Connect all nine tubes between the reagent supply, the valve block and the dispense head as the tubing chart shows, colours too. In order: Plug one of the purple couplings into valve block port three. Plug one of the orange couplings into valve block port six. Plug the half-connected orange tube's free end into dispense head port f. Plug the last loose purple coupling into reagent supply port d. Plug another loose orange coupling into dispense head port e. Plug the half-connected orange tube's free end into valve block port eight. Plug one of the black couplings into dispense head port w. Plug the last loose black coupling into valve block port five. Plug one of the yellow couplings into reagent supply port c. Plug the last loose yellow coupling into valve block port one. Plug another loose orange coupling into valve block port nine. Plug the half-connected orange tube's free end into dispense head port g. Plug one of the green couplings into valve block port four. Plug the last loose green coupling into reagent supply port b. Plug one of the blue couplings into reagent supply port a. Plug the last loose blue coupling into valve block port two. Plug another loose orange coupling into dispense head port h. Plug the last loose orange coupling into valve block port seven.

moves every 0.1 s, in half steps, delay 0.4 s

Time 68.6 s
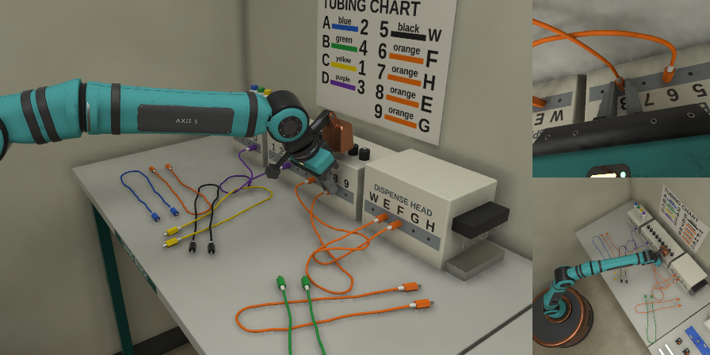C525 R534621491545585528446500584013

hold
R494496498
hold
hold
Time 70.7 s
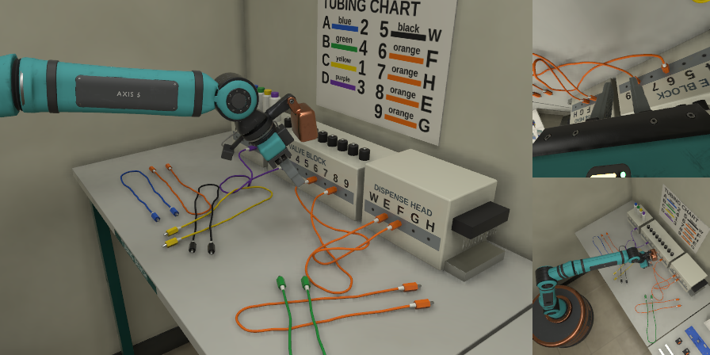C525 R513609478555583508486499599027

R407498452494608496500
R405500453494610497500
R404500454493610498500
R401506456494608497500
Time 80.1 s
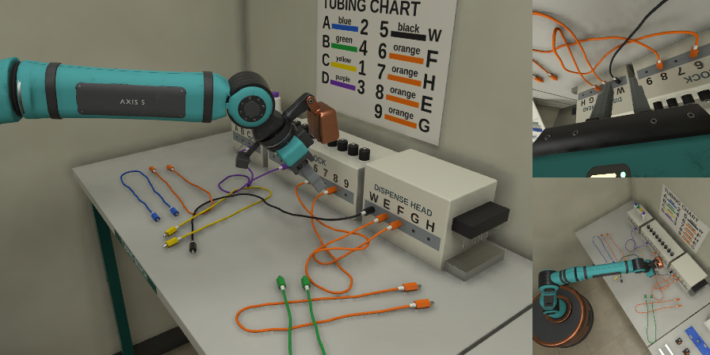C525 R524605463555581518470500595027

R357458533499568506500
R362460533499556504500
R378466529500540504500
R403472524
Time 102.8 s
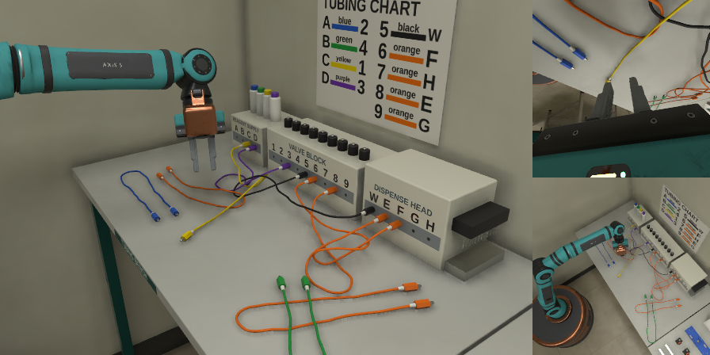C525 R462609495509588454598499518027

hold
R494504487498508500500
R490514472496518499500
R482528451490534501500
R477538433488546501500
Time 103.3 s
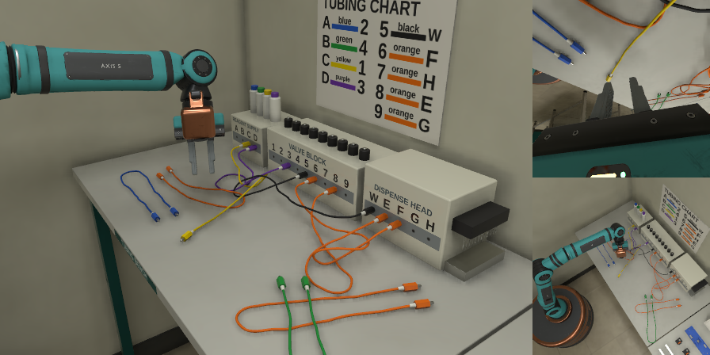C525 R462609490507588454599500514027

R472546420484556501500
R471550412484560502500
R471550414484562504500
R473552420485558505500
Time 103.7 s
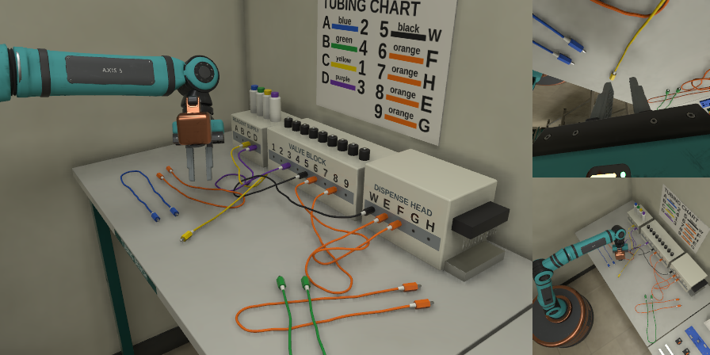C525 R460612485501587450600500502027

R479554440489544505500
R485558461491528505500
R491554480
R494546492
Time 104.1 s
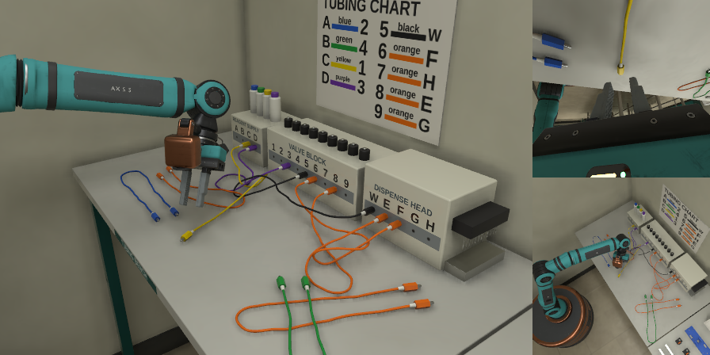C525 R456621471482582446595500468027

R496528497500502500500
R498512501502500499473
R498502501
R498498501500500500500
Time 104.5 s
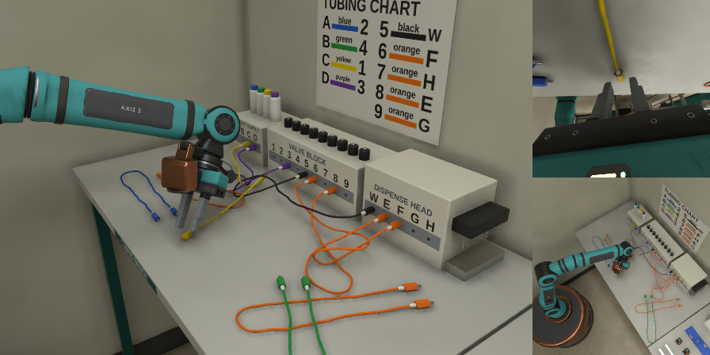C525 R454630465471579446589501454027

hold
R497494499
R497476499
R498452501
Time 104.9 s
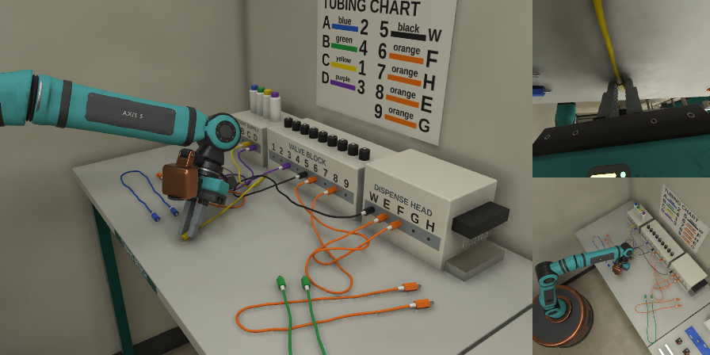C525 R454634465471579446588501453014

R499420503499496498500
R503398510499488498500
R509396525500464500500
R520410544500438500500
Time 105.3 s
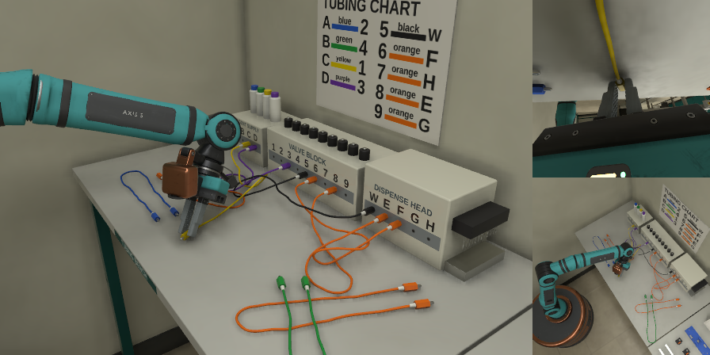C525 R454633465470579446588501453013

R529432561500412500500
R535448575499398498500
R538460582500388498500
R542470586500386498500
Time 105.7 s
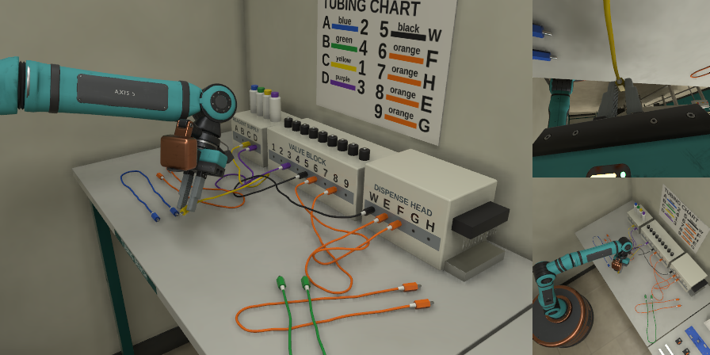C525 R455617467477579443593501463013

R542478590500384498500
R542486591501384498500
R542492593502384496500
R540496596502384497500
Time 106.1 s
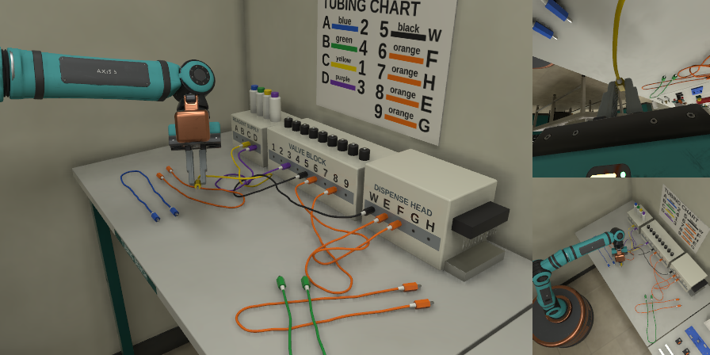C525 R461608479511579440598501520013

R540498599503384497500
R538498601503384498500
R538502599504388498500
R538504597503394497500
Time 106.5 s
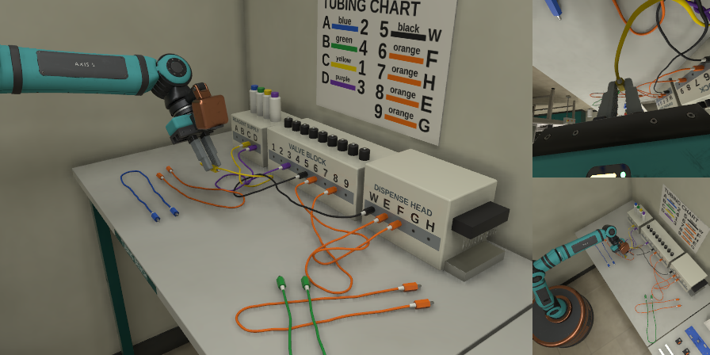C525 R468606494545579459565502576013

R540512602504402497500
R544520609504408498500
R551538609504420499500
R558556599504438499500
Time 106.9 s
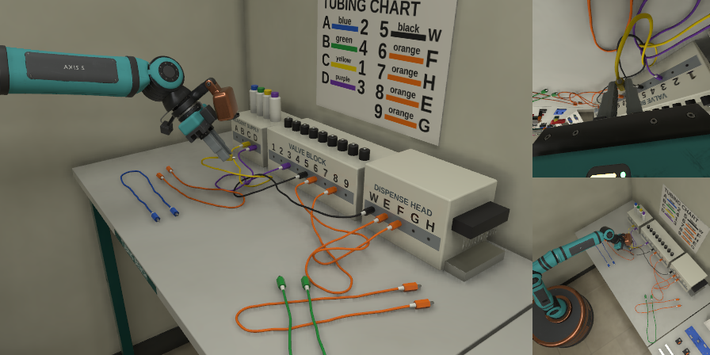C525 R475607511560580495506502600013

R557564579503460499500
R548560555503478499500
R532542531
R516522515
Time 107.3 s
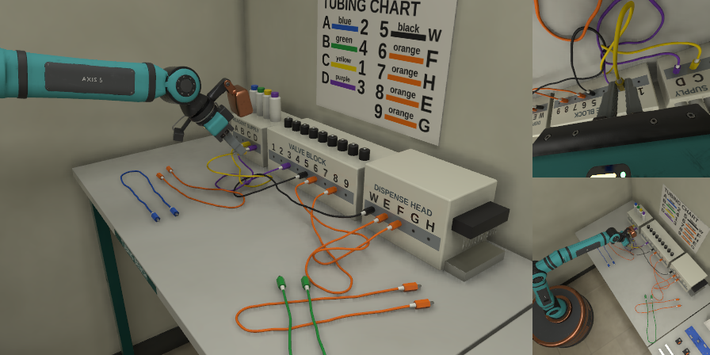C525 R483611529555579526456501590013

hold
hold
hold
R498498499
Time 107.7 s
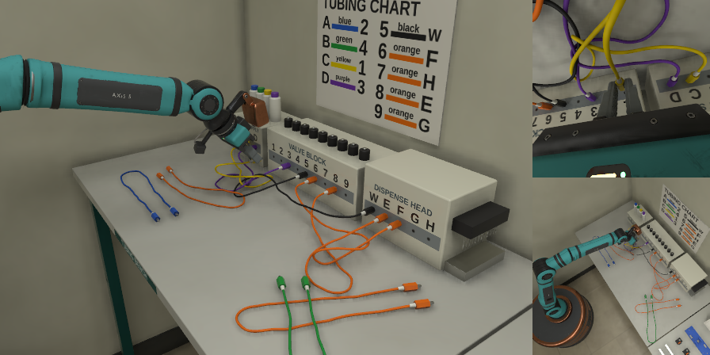C525 R491621538551579534445500583013

R498498499
hold
hold
hold
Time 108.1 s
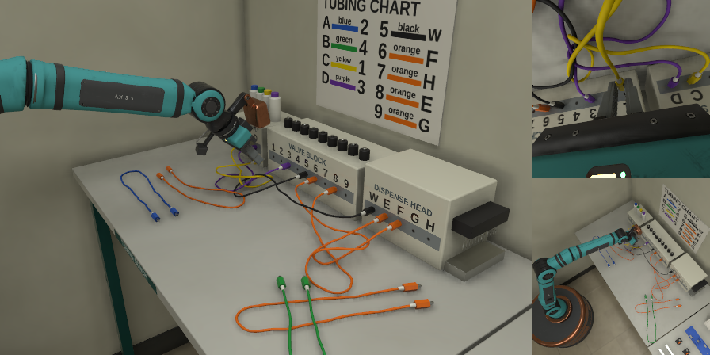C525 R491621538551579534445500583013

hold
R515498510499500502500
R530498520498500503500
R535500523497500505500
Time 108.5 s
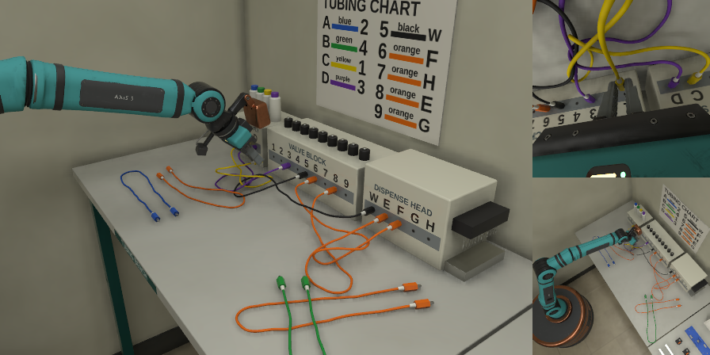C525 R491622538551579534445500583013

R530498520
R523496516
R520494513
R519498515
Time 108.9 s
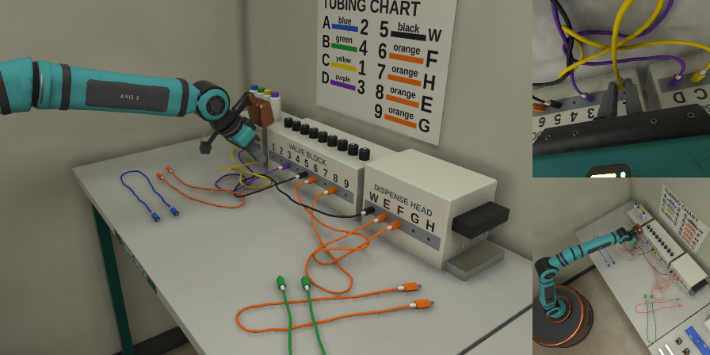C525 R494622540550580534445500583013

R520498513
hold
hold
R502498501
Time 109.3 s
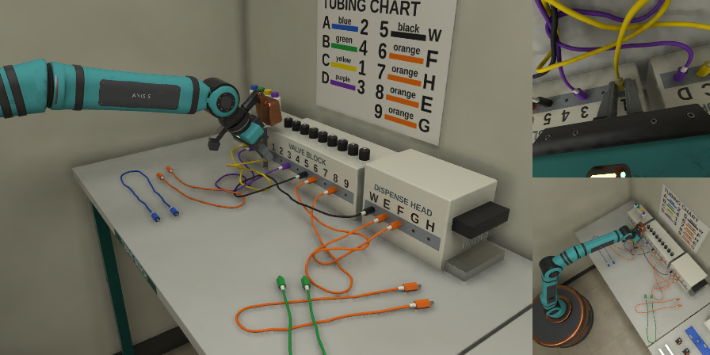C525 R498621542549581533444500583013

R497498498
R495498497
hold
R495498497
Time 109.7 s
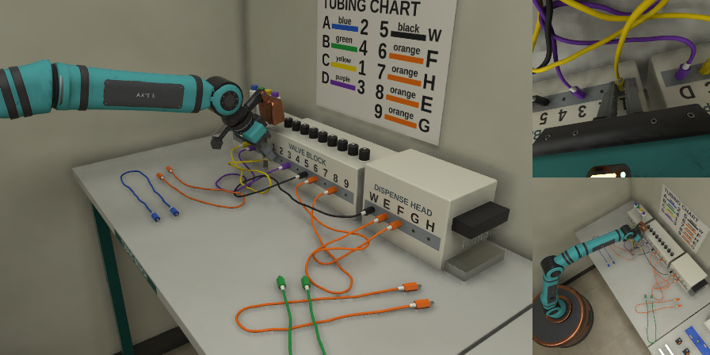C525 R499621543548582532444500583013

hold
hold
R495498497498500499514
hold
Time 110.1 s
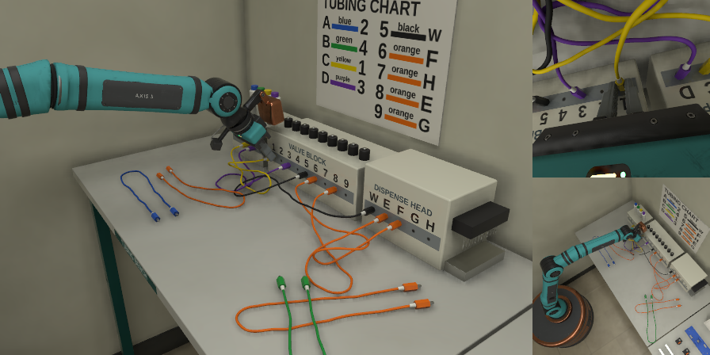C525 R499622543549580533444500583013

hold
hold
R491488496
R479474488
R458452477
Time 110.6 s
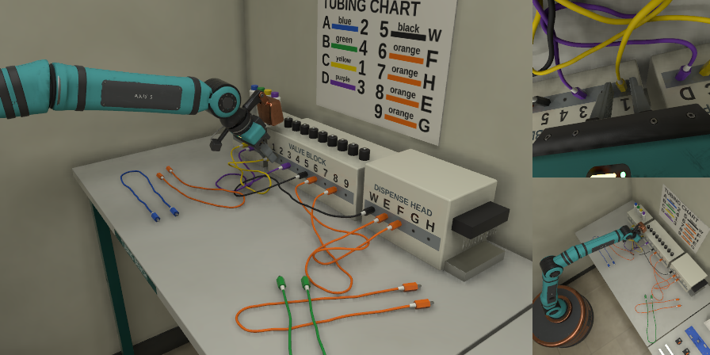C525 R499622543550580533444500583027

R435430464500498500500
R408418458499494502500
R383416455498490503500
R365420461497484505500
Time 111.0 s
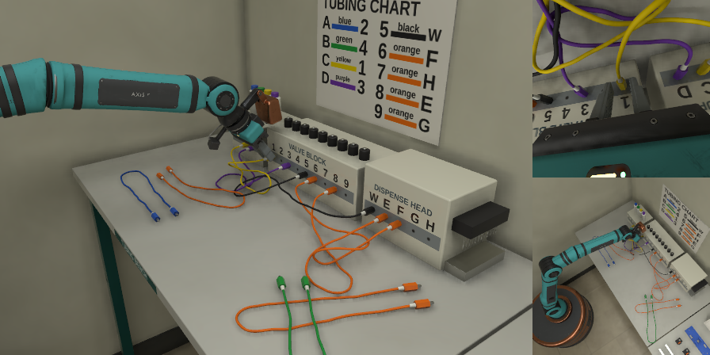C525 R497620542550580533444500583027

R352428464497480505500
R345430467495478506500
R342432467495476506500
R345432466495478506500
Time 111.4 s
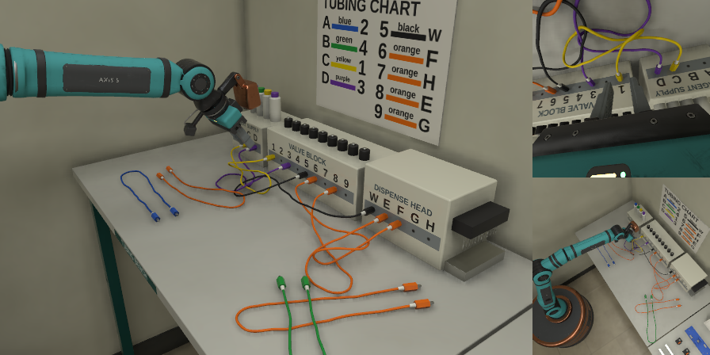C525 R485609536548581534442500582027

R351436468496478504500
R369444471496484504500
R397456478
R431470485
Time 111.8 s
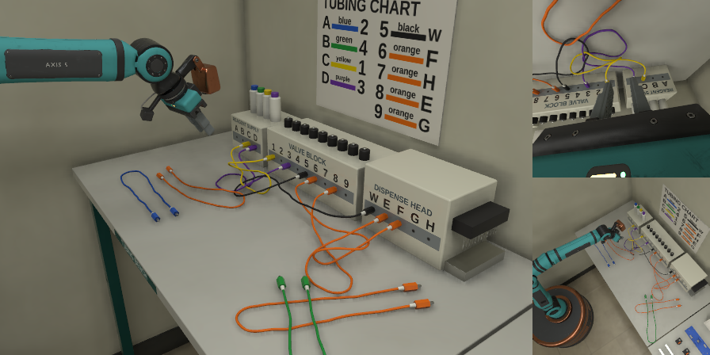C525 R457596530541583538432501573027

R461484492500498503500
R483492496
hold
hold
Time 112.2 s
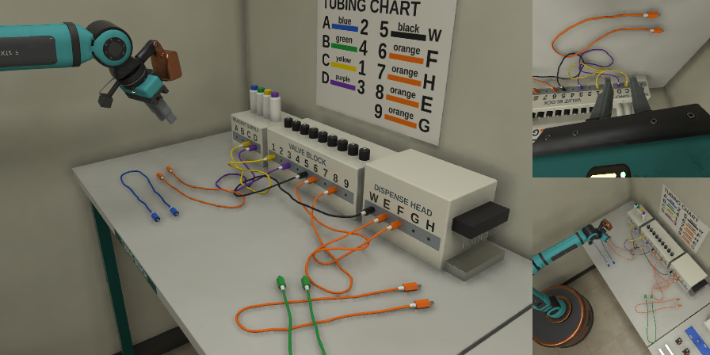C525 R436587525537584539426501567027

R496504504501488499500
R494512511501472499500
R489524520503450497500
R485536530504432499500
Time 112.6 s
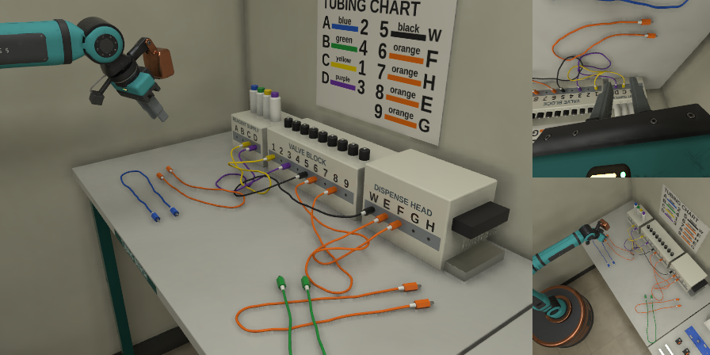C525 R433586525536585540426500567027

R480546535506416498500
R478552539508404498500
R477552539508398499500
R477554540509396502500
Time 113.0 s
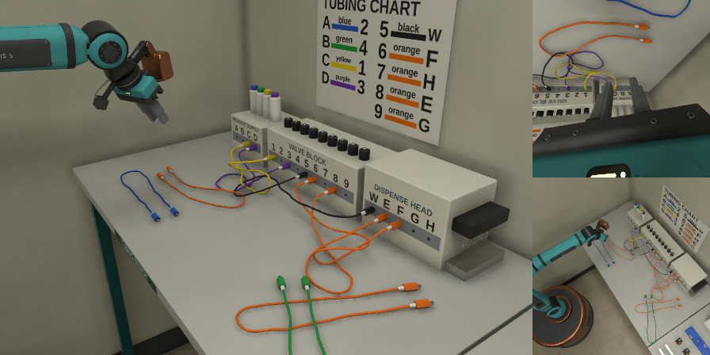C525 R432588527529584546415500552027

R477560540508398503500
R475570538510402505500
R478586534507422504500
R481598529505444504500
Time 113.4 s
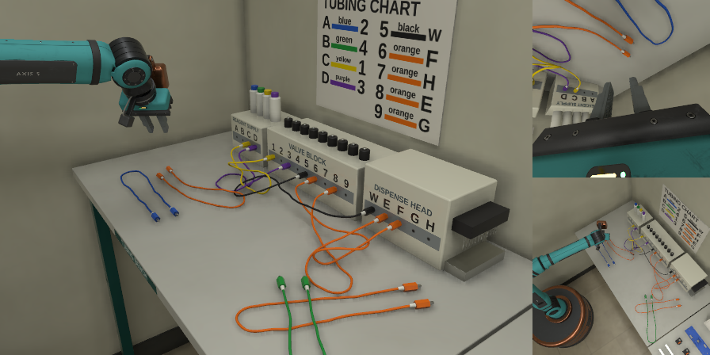C525 R429596532505582556400501508027

R485592521503468504500
R490572513
R496542507
hold
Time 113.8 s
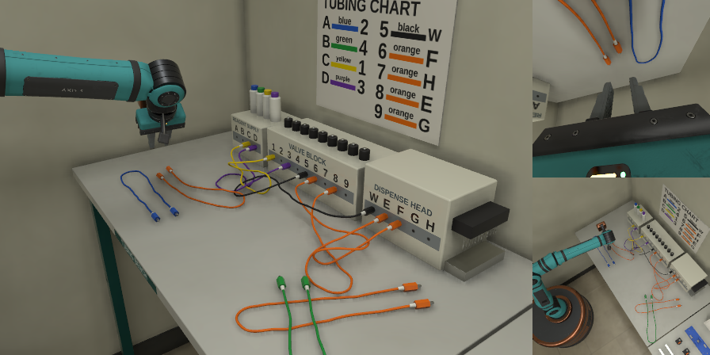C525 R426610540471579553413501451027

R497504500
hold
hold
R498498499
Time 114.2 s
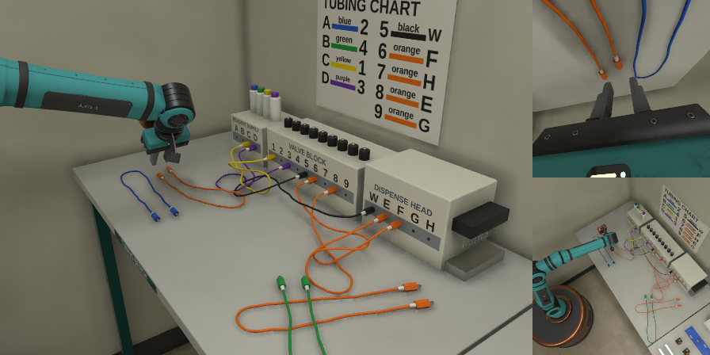C525 R424622542464579551418500443027

R497504500
R495516504
R493532510500498497500
R491546513
R491550513
R491546509
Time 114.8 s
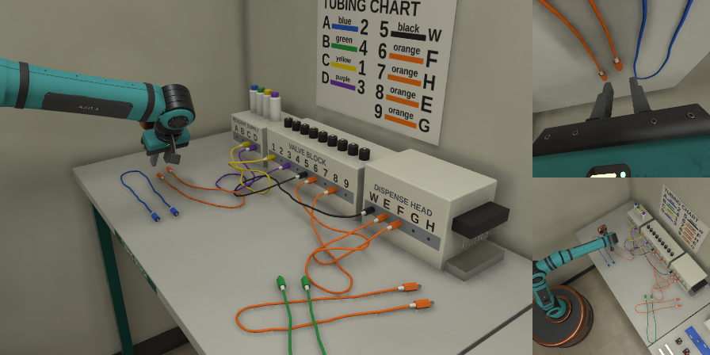C525 R424622542464579551418500443027

R494532505
hold
R497506500500500500473
R498500499
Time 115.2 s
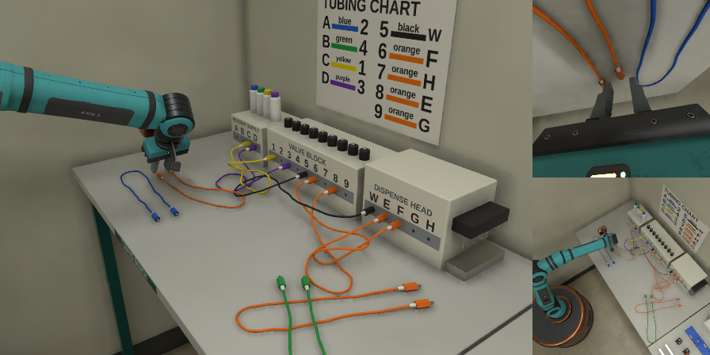C525 R423628544465579550418500442027

hold
hold
R498486499
R498468499
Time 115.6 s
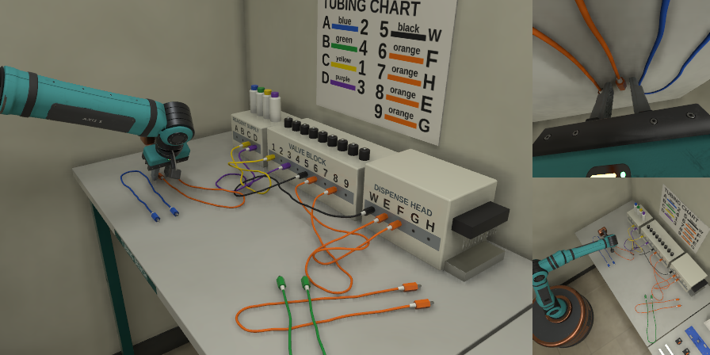C525 R423633545465579550418500442019

R500438497
R503410495500502500500
R520398485500512500500
R546402466500526500500
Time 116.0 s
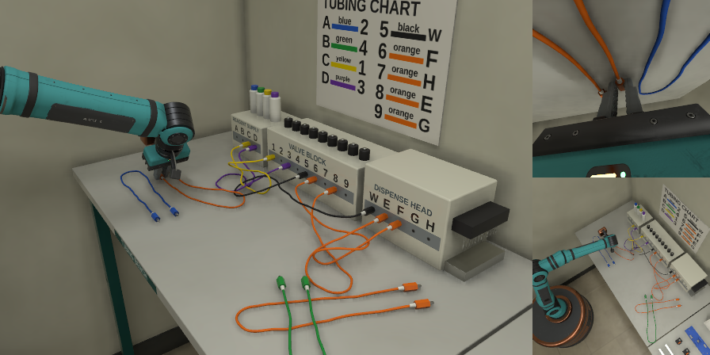C525 R423634545465579550419500442013

R576418445500542500500
R603436426503556499500
R618454412501566498500
R624466402501572498500
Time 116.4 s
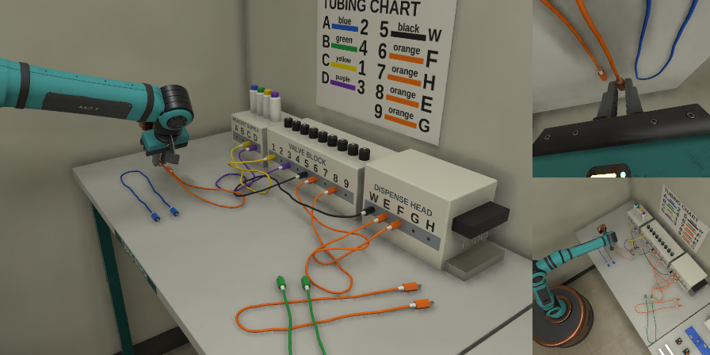C525 R424621544466579550417500444013

R623474395501574498500
R620482389500574498500
R619488384500574498500
R618494382498574498500
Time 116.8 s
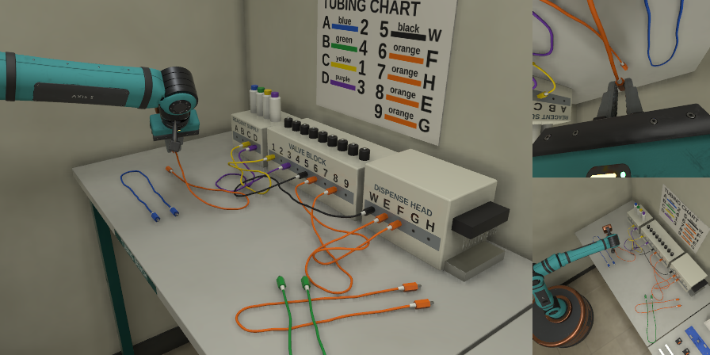C525 R439610533481579559405500469013

R619498381498572498500
R620500381500572498500
R623502385499570498500
R627504392499566498500
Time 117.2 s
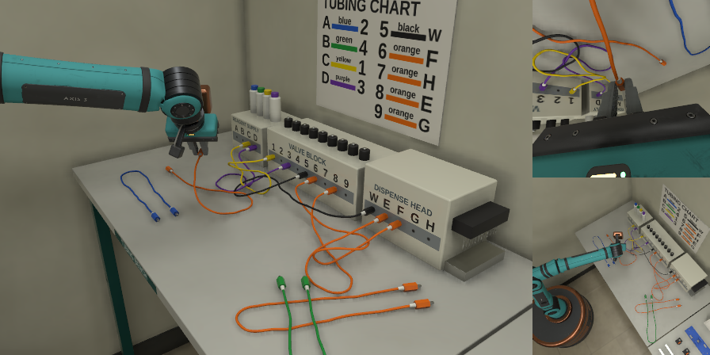C525 R460606515506579562401500510013

R636506403498558497500
R642510414498552497500
R648518428499544498500
R650524440499538499500
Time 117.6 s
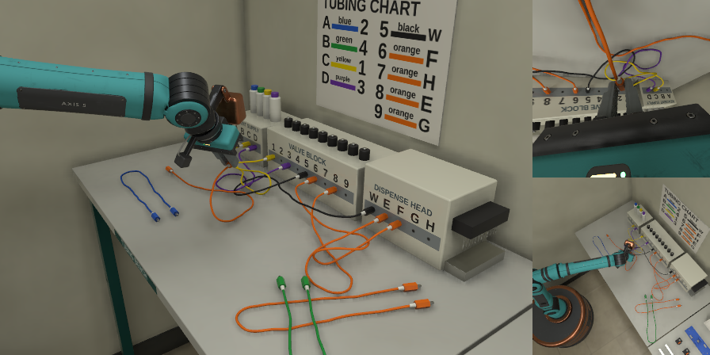C525 R480606496530579554413499549013

R643536458500530497500
R629548480500522497500
R602556498500514497500
R572554513
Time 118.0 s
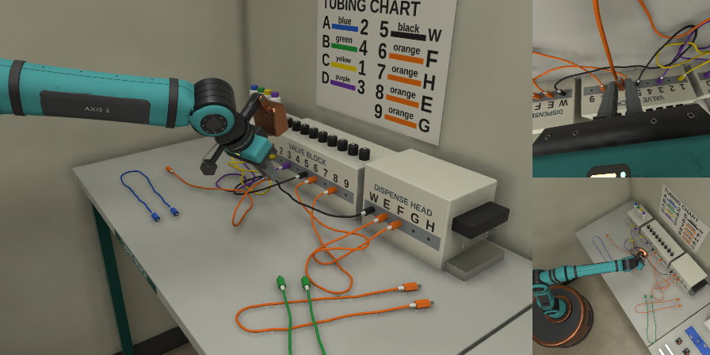C525 R503608481545579542432500573013

R545542516499504497500
hold
hold
hold
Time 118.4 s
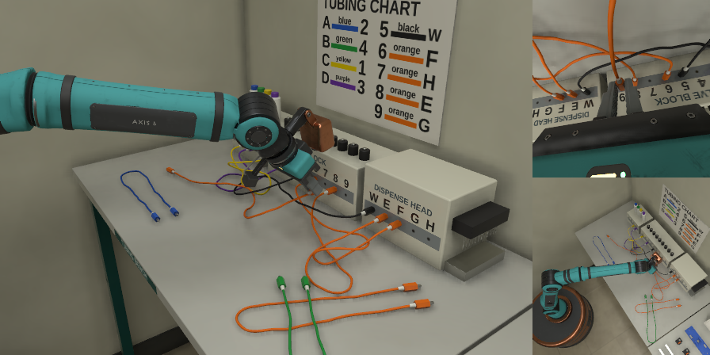C525 R523614476550579536443500582013

hold
R497498501
hold
hold
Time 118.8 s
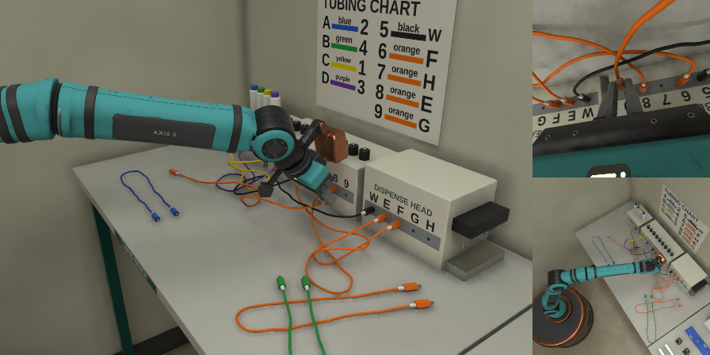C525 R531621478552578534445500583013

hold
hold
R509498508498500503500
R519500518
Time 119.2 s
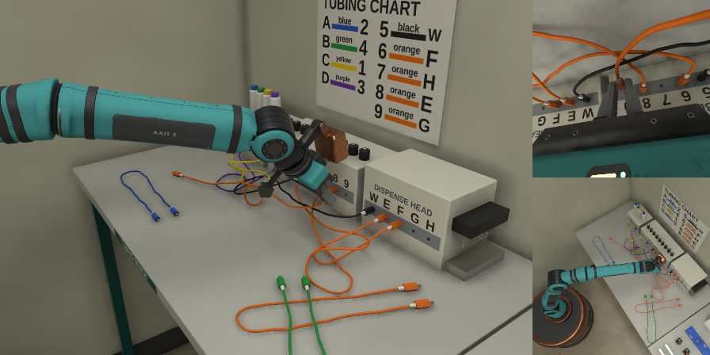C525 R531621478552578534445500583013

R528502523498502503500
R529500522
R526496519
R524494518500500500500
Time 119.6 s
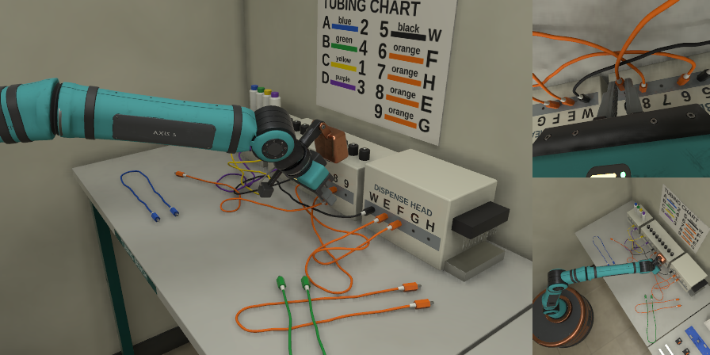C525 R531621478552579534445500583013

R521496516
R519498515
hold
hold
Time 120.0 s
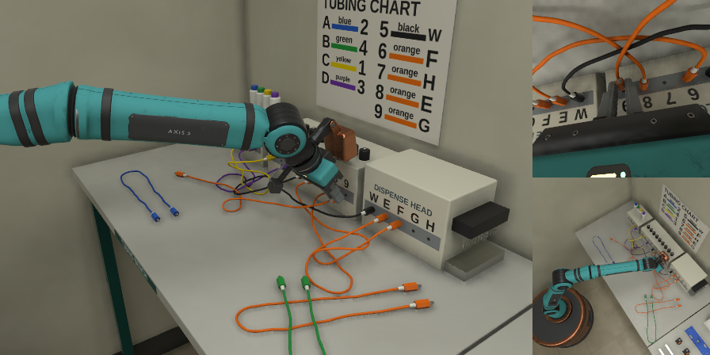C525 R536622482550580533446500584013

R501498503
R496498499
R494498498
hold
